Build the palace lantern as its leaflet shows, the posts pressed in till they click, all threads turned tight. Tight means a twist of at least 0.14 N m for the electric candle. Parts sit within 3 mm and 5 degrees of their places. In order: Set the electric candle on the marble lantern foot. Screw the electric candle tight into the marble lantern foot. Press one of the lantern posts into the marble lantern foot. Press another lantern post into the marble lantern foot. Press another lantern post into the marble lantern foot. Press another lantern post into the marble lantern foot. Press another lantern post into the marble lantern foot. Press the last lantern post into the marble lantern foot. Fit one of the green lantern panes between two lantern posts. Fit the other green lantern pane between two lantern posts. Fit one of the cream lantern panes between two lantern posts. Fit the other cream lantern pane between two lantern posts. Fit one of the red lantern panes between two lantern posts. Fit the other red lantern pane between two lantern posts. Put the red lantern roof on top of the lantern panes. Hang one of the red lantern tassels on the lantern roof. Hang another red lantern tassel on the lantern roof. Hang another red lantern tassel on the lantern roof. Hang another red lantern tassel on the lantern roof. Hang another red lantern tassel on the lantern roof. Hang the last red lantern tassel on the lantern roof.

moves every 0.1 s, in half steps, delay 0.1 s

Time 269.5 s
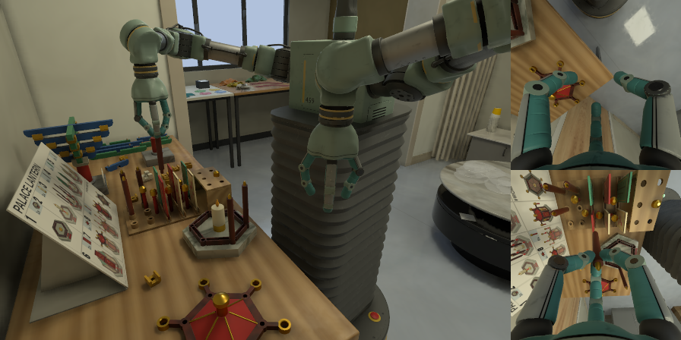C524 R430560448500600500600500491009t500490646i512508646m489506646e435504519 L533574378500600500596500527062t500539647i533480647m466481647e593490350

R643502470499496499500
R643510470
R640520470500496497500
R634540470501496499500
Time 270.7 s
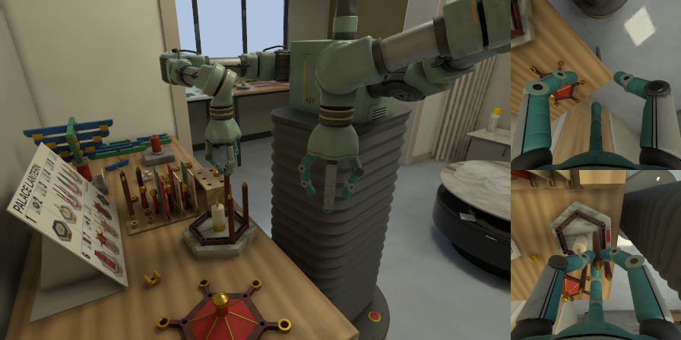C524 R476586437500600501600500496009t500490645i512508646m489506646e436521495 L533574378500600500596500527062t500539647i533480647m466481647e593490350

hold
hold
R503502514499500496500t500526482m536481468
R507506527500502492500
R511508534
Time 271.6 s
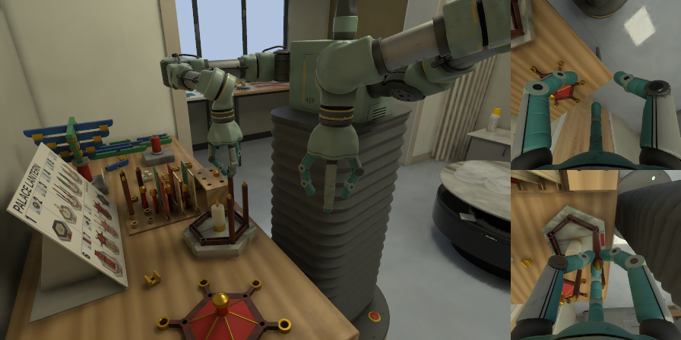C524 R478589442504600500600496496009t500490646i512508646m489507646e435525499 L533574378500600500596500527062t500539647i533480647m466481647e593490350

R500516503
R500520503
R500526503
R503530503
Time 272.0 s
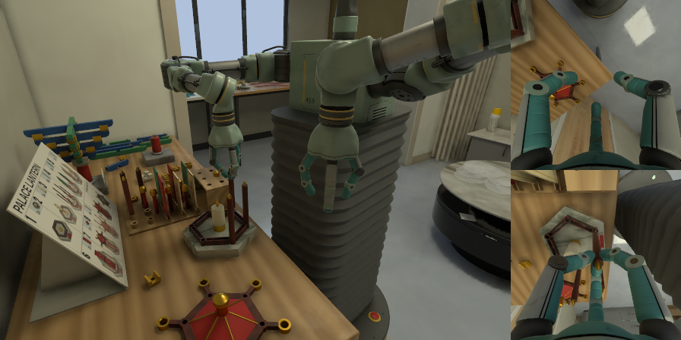C524 R478591442504600500600496496009t500490646i512508646m489507646e435527500 L533574378500600500596500527062t500539647i533480647m466481647e593490350

R503532503
R501524501
R501518504
R500504503t500527480i466479469m534480468
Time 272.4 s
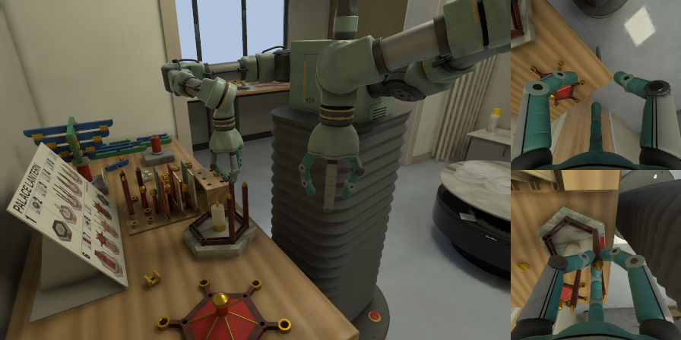C524 R478594442504600499600496496009t500490645i512508646m490507646e435529500 L534574378500600500596500527062t500539647i533480647m466481647e593490350

R500492503
R500488503
hold
hold
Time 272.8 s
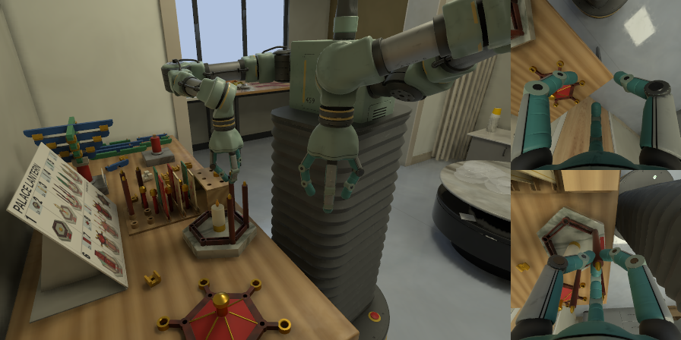C524 R478594442505600500600495496009t500490645i512508646m489506646e435529500 L533574378500600500596500527062t500539647i533480647m466481647e593491350

hold
R501492501t500521486i472483478m528484478
R501494501t500508496i489494494m511494494
R501490501t500499500i501500500m499500500e500486497
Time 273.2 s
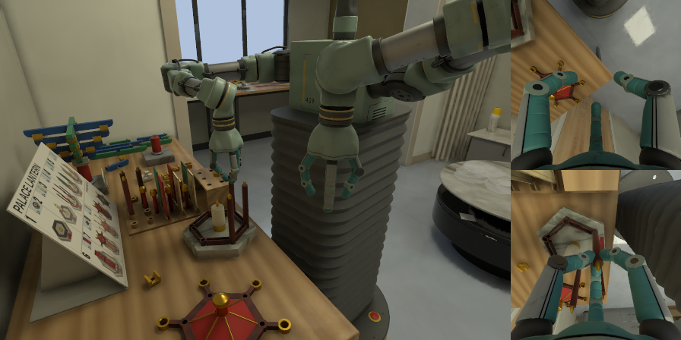C524 R478594442504600500600496496009t500490645i512508646m489506646e435529500 L533574378500600500596500527062t500539647i533480647m466481647e593490350

R501482501t500498500i501501500m498501500e500482497
R501458501t500497500i502501500m498501500
R497434503t500497499i502502499m497502499
R477412506t500487500i510506499m490506500
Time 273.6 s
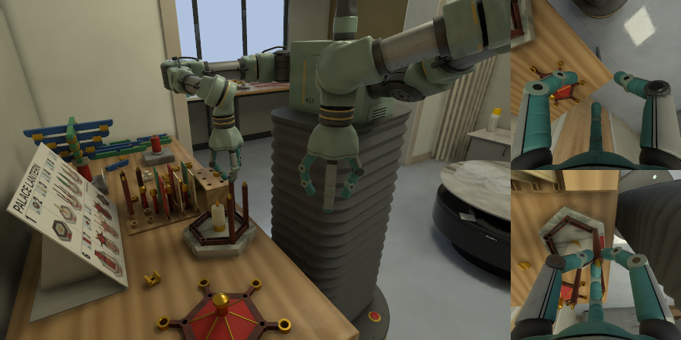C524 R478592442504600500600496496015t500487646i515509647m487507647e435527500 L533574378500600500596500527062t500539647i533480647m466481647e593491350

R452404506t500487501i509505500m490506500
R418424509501500501500
R391450510i502501501
R371476513500500503500
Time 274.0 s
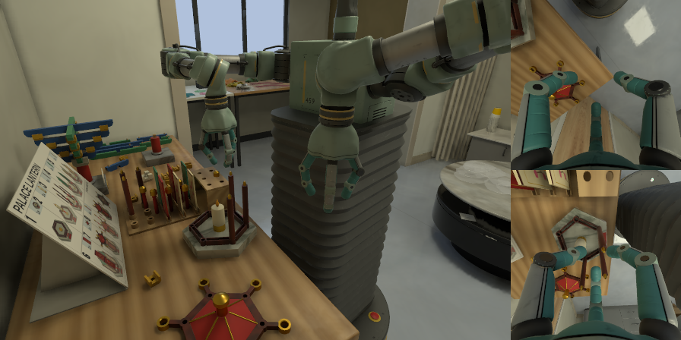C524 R472578443504600500600496496036t500474646i523514646m478513646e434517504 L533574378500600500596500527062t500539647i533480647m466481647e593490350

R363490513t500499500
R360496513
R363498513500500503500
R363498513
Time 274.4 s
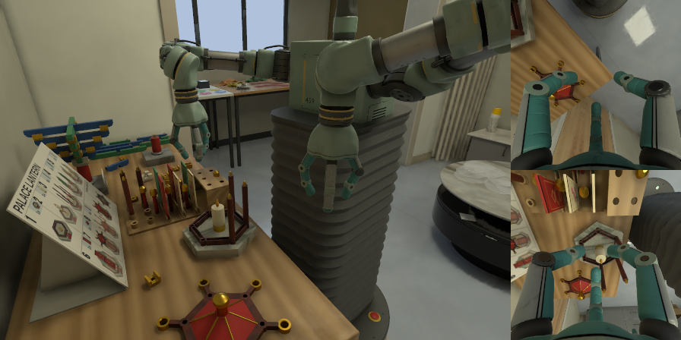C524 R451576444504600500600496496039t500473647i524514647m476514646e434514513 L533574378500600500596500527062t500539647i533480647m466481647e593491350

R363498513
R363498513500500503500
R361498512499500504500
R361498512500500506500
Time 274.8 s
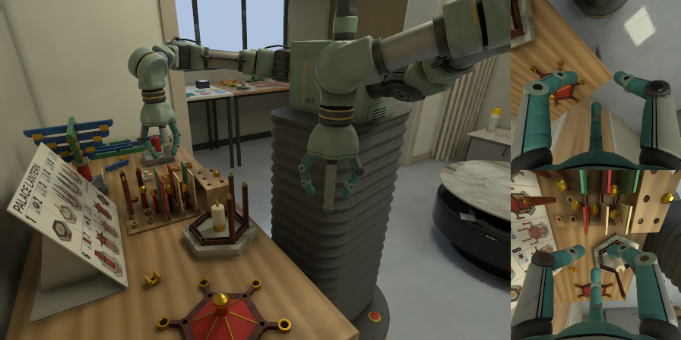C524 R429576446503600500600497496039t500473647i524514647m476514646e434513516 L533574378500600500596500527062t500539647i533480647m466481647e593490350

R364504512
R374522511
R388546510
R422566507500500503500
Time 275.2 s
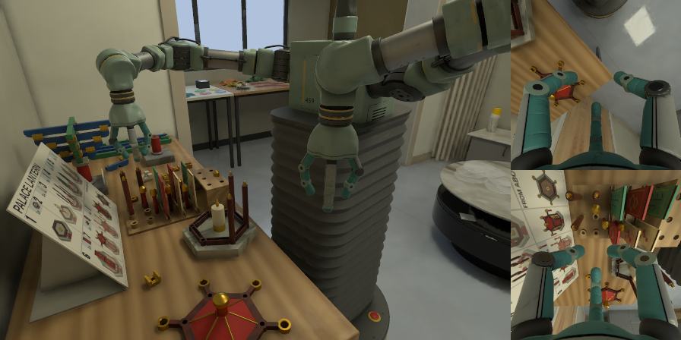C524 R407577447502600500600498496039t500473647i524514647m476514646e434513513 L533574378500600500596500527062t500539647i533480647m466481647e593490350

R455574506
R483556503
hold
hold
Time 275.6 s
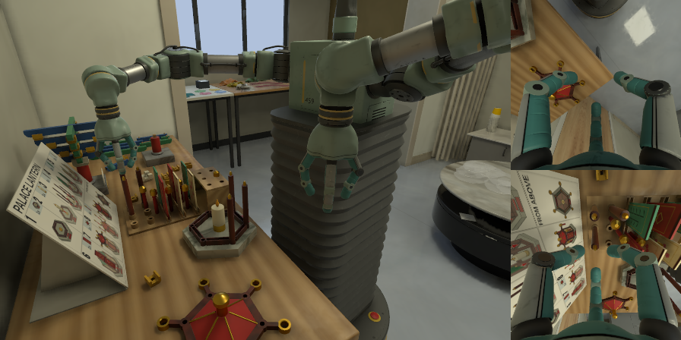C524 R397587448501600500600499496039t500473647i524514647m476514646e434520508 L533574378500600500596500527062t500539647i533480647m466481647e593490350

hold
hold
hold
hold
hold
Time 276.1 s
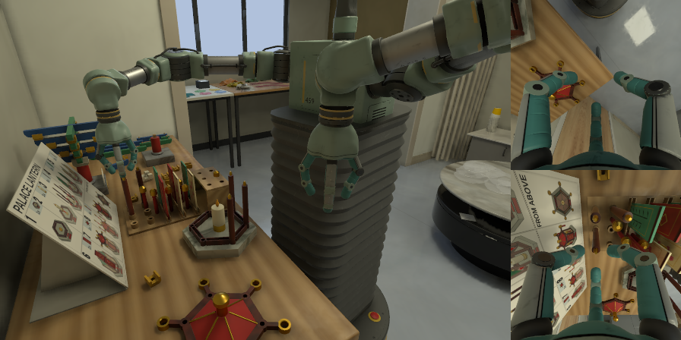C524 R397589448500600500600500496039t500473647i524514647m476514646e434520508 L533574378500600500596500527062t500539647i533480647m466481647e593490350

R504498501
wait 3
R503526500t500504500i496497500m503498500
R501554501t500505500i495497500m504498500
R501562501t500505500i495497500m504498500
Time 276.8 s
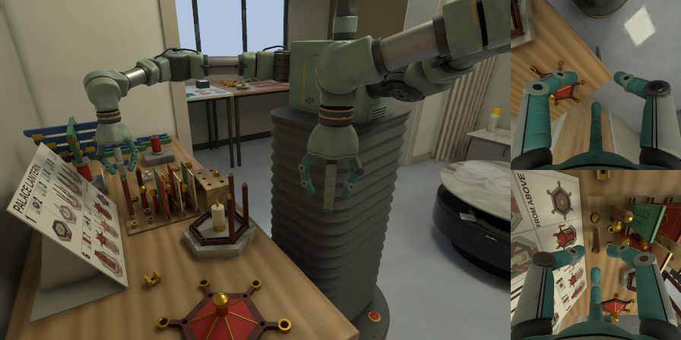C524 R397590448500600500600500496036t500474647i522513647m478513646e434521508 L533574378500600500596500527062t500539647i533480647m466481647e593490350

R501548501500500503500t500505500i495497500m504498500
R501526501t500505500i495497500m504498500
R504510501t500505500i495497500m504498500
Rt500505500i495497499m504498500
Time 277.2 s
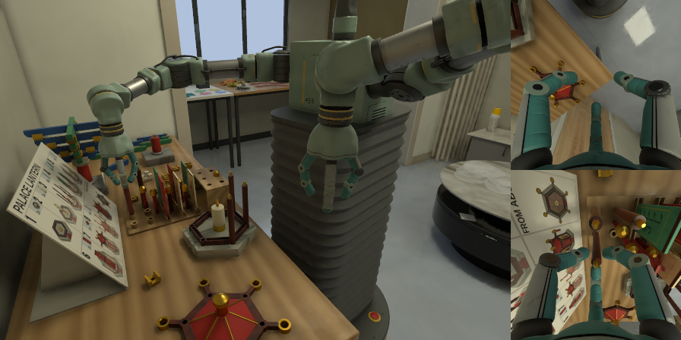C524 R397598448500600500600500496023t500481647i516510647m482510647e434526508 L533574378500600500596500527062t500539647i533480647m466481647e593490350

Rt500505500i495497499m504497500
Rt500505500i495497500m504497500
R501494501t500505500m504497500
R501476501t500505497i494496496m507496496
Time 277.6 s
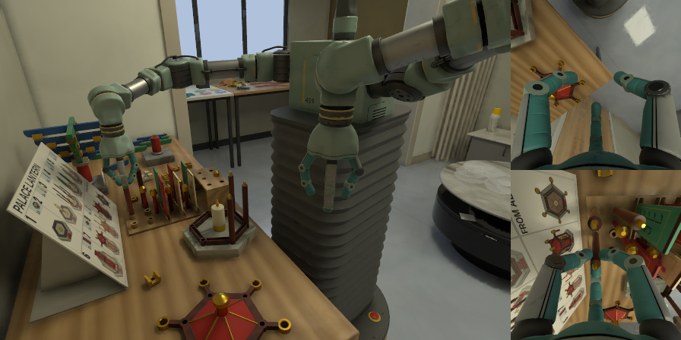C524 R397599448499600500600501496014t500486647i512507647m486508647e434526508 L533574378500600500596500527062t500539647i533480647m466481647e593490350

R501454501t500516490i480488485m521488486
R501428501t500526482i468482472m532481473
R503410503t500529480i466481468m534480469
R503400503t500528481i467481470m534480470
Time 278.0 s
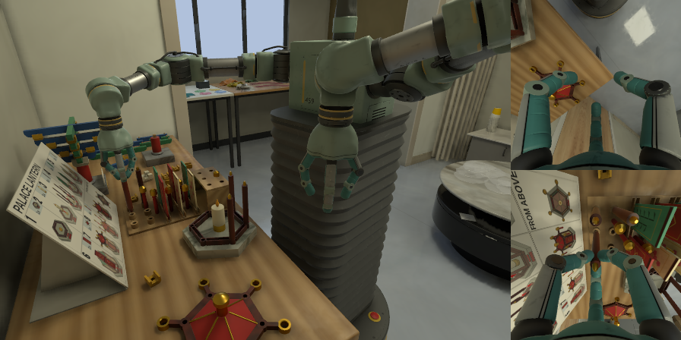C524 R397592448499600500600501496009t500488645i510505645m488507646e434523508 L533574378500600500596500527062t500539647i533480647m466481647e593490350

R503394503
R504386501
R507378499i467482470
R530384487
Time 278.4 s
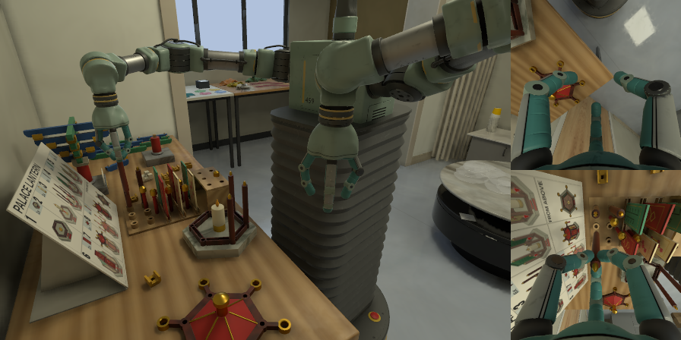C524 R397576448499600500600501496009t500488645i510505645m488508646e434514509 L533574378500600500596500527062t500539647i533480647m466481647e593490350

R558402473
R589436456
R609466444
R620486439
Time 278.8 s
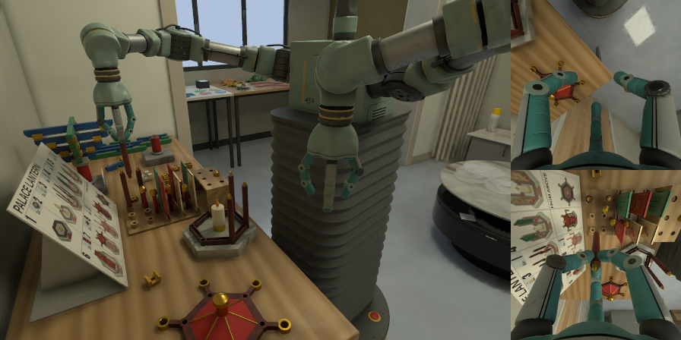C524 R406561444499600500600501496009t500488645i510506645m488508646e436505508 L533574378500600500596500527062t500539647i533480647m466481647e593490350

R624496437
R626498439
R626500439
R626500439
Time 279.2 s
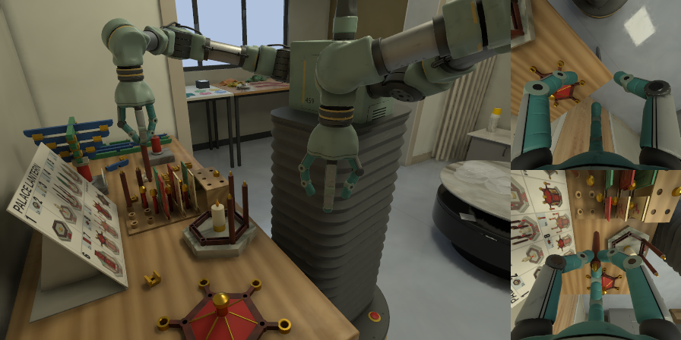C524 R425561433499600500600501496009t500488645i510506645m488508646e437503504 L533574378500600500596500527062t500539647i533480647m466481647e593490350

R624504437
R623512439
R621524440
R614544444
